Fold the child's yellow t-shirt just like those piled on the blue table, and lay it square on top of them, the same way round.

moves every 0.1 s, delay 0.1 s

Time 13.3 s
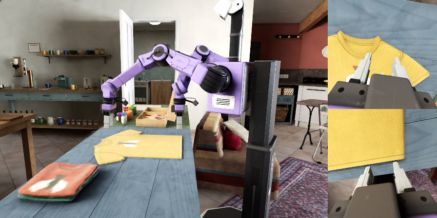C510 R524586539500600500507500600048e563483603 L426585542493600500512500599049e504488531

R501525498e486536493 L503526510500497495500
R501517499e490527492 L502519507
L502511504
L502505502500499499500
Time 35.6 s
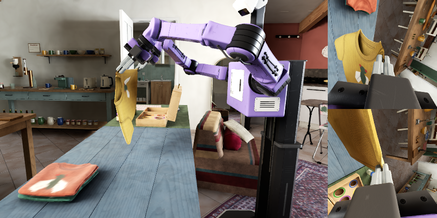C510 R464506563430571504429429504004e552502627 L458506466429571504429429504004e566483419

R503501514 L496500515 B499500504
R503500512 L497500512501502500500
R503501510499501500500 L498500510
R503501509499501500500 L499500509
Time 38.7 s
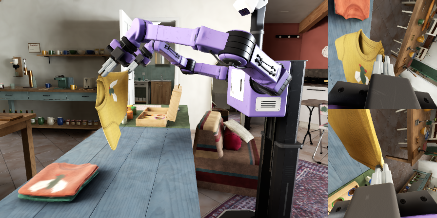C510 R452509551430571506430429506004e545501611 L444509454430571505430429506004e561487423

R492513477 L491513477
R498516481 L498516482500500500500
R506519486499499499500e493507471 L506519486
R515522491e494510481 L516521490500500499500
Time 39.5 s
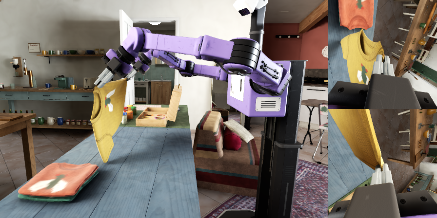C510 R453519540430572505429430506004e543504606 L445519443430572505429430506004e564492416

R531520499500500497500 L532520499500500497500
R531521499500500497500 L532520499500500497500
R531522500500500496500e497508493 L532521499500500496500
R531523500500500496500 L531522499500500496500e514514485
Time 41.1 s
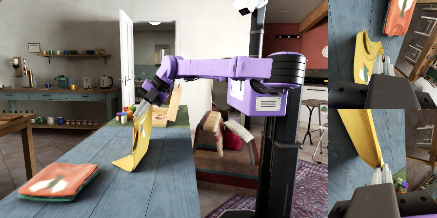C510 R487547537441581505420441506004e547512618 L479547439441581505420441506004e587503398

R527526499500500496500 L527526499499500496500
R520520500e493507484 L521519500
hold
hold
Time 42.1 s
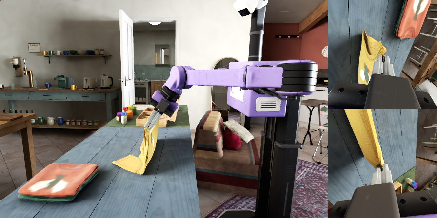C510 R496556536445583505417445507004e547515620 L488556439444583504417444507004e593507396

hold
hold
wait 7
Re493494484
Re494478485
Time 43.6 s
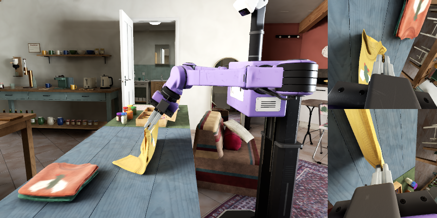C510 R496556536444583505417444506004e547507619 L488556439444583504417444507004e593507396

Re503448473
Re505449469
Re504458470
hold
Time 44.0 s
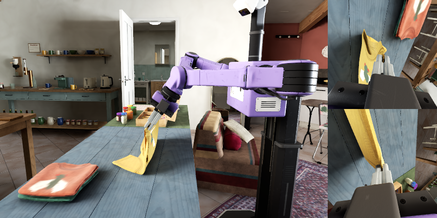C510 R496556536445583505417444507004e550491617 L488556439445583504417444507004e593507396

hold
R501501503
hold
hold
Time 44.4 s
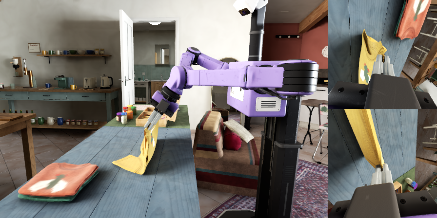C510 R496556536445583505417444507004e552484614 L488556438444583504417444507004e593507396

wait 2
R508509502500500499500 L509507502500500498500
R515516502499500498500 L516514503
R522523501499500497500 L523521502500500497500
R526525500 L526524501500500497500
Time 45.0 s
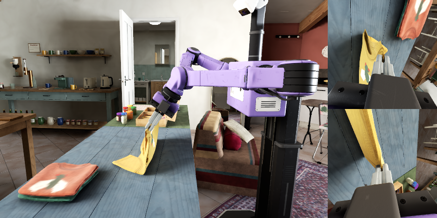C510 R497558536445584505417445507004e552484614 L490558439445584504417445507004e594508395

R527525499500500498500 L527525500500500497500
R527526499500500498500 L527525500
R526526500500500498500 L527525500500500498500
R526525500500500498500e489509480 L527525500500500498500
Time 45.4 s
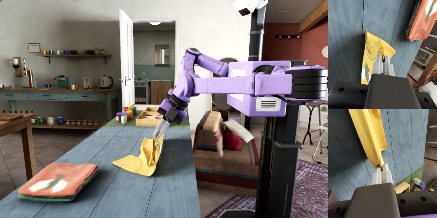C510 R505565535447585504415447507004e551485613 L497565438447585504415447507004e599511394

R526525500500500498500e489510480 L527525500500500498500
R526524500500500498500e489511479 L526524500500500498500
R526524500 L526524500500500498500
R525524500 L526524500
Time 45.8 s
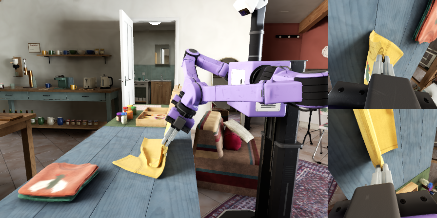C510 R513573534449586504414449507004e549487611 L505572438449586504415448507004e605515393

R524524500500500499500 L525523500
R524523500 L525522500500500499500
R524522500500500499500 L524522500
R523521500e490512477 L524521500
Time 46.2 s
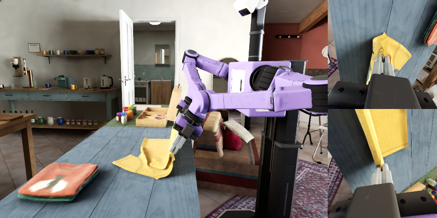C510 R520580534450586504414450507004e548489607 L512579437450586504414449507004e612518393

R522521500 L523520500
R522520500 L523520500
R522520500 L522519500e513501501
R521519500 L522519500e511500502
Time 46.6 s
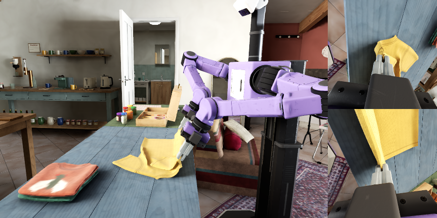C510 R526586533450587504414450507004e546491604 L518586437450586505414450507004e618521393

R521519500 L521518500e512499501
R520518500 L520517500e512503502
R519518500 L520517501e512503502
R519517501 L520517500
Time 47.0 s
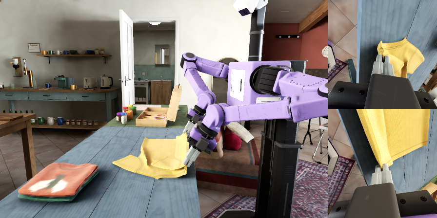C510 R532591533450587504414450507004e544494599 L524591436450586505414450507004e623521393

R518517501 L519516501
R518516501 L519516501
R517515500e495514481 L518515501
R516514500 L517514501
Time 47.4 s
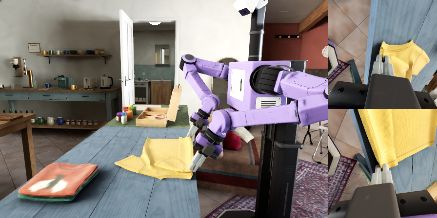C510 R538596532450587504414450507004e543496595 L530596436450586505414450507004e628522394

R512510501 L513510501
hold
hold
hold
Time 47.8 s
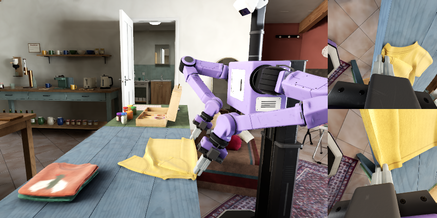C510 R541599532450587504414450507004e542499592 L534599435450586505414450507004e632523395

hold
hold
hold
R501502501 L501502502
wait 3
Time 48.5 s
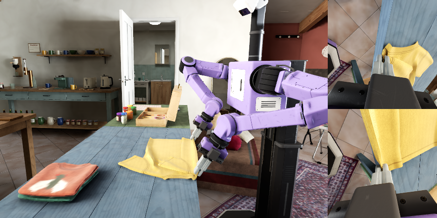C510 R542599532450587504414450507004e542499592 L534599435450587505414450507004e632523395

R501501501500500500540 L502502501499500500540
R501501501500500500540 L502502502499500500540
R501501501500500500540 L502502502499500499540
R501501501500500500521 L501501502500500499521
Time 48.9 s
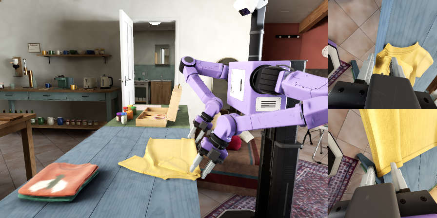C510 R542600532450587504414450507046e542499592 L534600435450586504414450507044e631523395

hold
L501500502500500500500
L502501502
L502501502
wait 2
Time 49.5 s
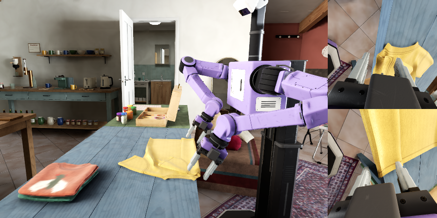C510 R542599532451587504413450507058e542499591 L534599435450587504414450507058e631523395

R503499502500500498500 L503498501499500497500
R504496503499500495500 L505494500499500493500
R505492503499500492500 L506489500499500489500
R506489503499500490500 L507487500499500487500
R506487502499500488500 L506483501499501485500
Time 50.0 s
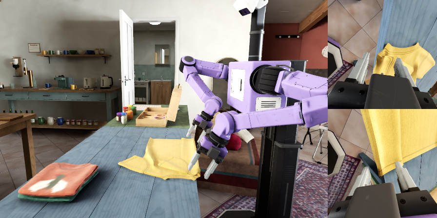C510 R542598532454589504412454508058e542499594 L535598435455589503411455507058e630522395

R505485501499500487500 L504481501498501485500
R502482501499500487500 L498476503498501485500
R498479501498500488500 L490474505499500487500
R491478503498500489500e505496516 L482476508499500489500
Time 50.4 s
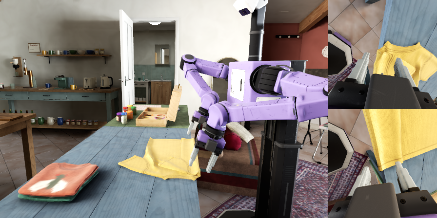C510 R544594532466594503406466508058e544496600 L536592434469595503405469508058e625521394

R484478504499500490500e504498515 L475481510499500490500
R478483504499500491500e502503511 L469487513499500492500
R474489505500500493500e500505505 L463491516499500493500
R468495505499500494500 L457494519499500495500
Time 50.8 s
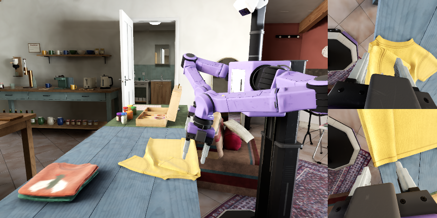C510 R540587532477597502403477508058e546494609 L529586437480598502402480508058e611517393

R464497505500500495500 L452496522499500496500
R459498505499500495500 L448496524500500496500
R456499506499500496500e493514490 L446497526500500496500
R454500506499500496500e492515489 L444498527500500496500e435490532
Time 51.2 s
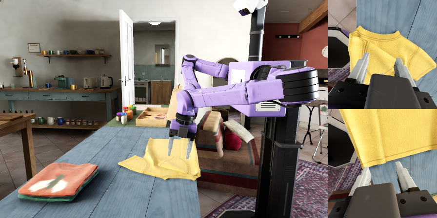C510 R530585533483599501402483508058e547496612 L515584442485599501401485508058e591511396

R453500507500500496500e491516486 L444498528500500496500e438494536
R453500506500500496500e490515482 L445499527500500496500e442499540
R454500506500500495500e490515479 L447499526500500496500e447502541
R457500506499500496500e489515476 L450501524500500497500e453505542
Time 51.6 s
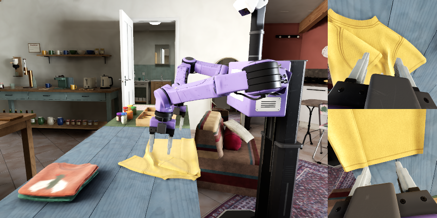C510 R515585534488599501401488508058e546500613 L497584449491600501401491508058e572507406

R460501506499500496500e489515475 L453503522500500497500e457509544
R463504506499500497500e489516473 L456507520500500497500e460513545
R466507506500500497500e489518471 L459510518e463518545
R468510505500500497500 L462513517499500498500
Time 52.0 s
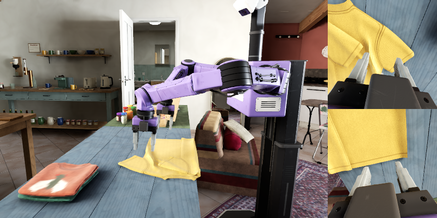C510 R502585535493600501401493508058e544503610 L482584456495600501400495508058e558508419

R471513504500500497500 L465515515499501498500
R474515504499500497500 L468516513499501498500
R476516504 L471516512500500498500
R479515504499500498500 L475515511
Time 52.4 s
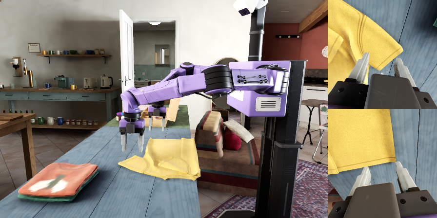C510 R492588536497600500400497508058e542508606 L470588461499600500400499509058e548512433

R482513504 L480513509500500499500
R489509504500500499500 L488510506
R494505503 L496506503
L502503501499500500500
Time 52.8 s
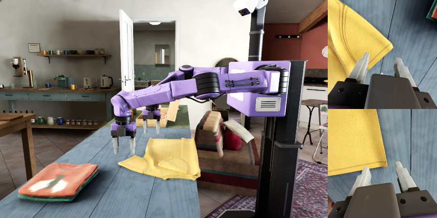C510 R486592537500600500400500508058e541512602 L461592464501600501400501508058e543517446

hold
hold
hold
hold
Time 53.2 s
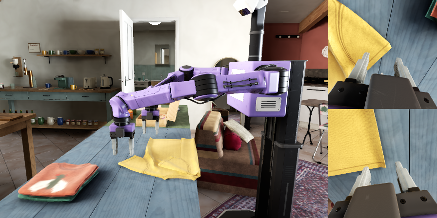C510 R485592537500600500400500508058e541512601 L461593464501600500400501508058e543518448

hold
hold
R502500502 L505498500
hold
R502500502 L505498500
hold
hold
R502500502
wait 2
R502505502500500500475 L504503497500500501474
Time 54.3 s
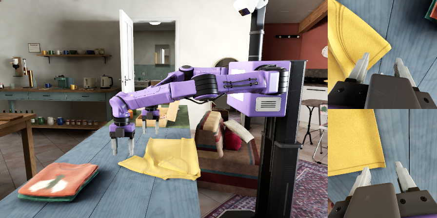C510 R485592537500600500400500508058e541512601 L461593464501600500400501508058e543518448

R503510502 L503508494
R503515502 L503512492
R503517501 L503514493
R502518502e497517479 L504515496
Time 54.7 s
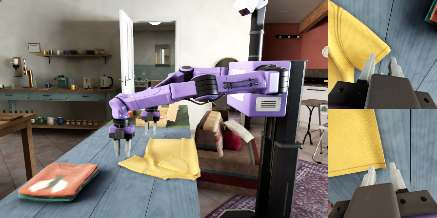C510 R485594537500600500400500508033e541513601 L460595462500600500400500508032e543519448

R502517502e497518479 L505514499
R502516502 L507513501
R502514502 L507511501
R504510502 L508507500
